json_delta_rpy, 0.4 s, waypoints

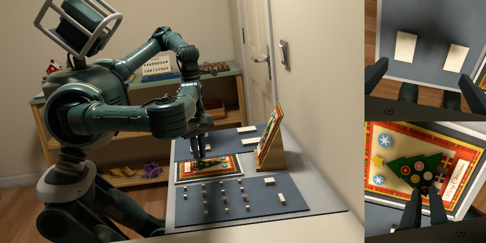R 368 -96 43, -1 2 -100, -86 -50 0, 13. L 375 116 122, -1 0 -100, 0 -100 0, 110. Base. Camera 388 -1293 535, -5 95 -30, 99 0 -15

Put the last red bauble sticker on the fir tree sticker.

{"right": {"position": {"x": 0.1, "y": 1.0, "z": -12.6}, "grip": 0.09}, "left": {"position": {"x": 0.0, "y": -0.2, "z": 0.0}}, "base": {"forward": -0.1, "left": 0.2, "turn_left": 0.0}}
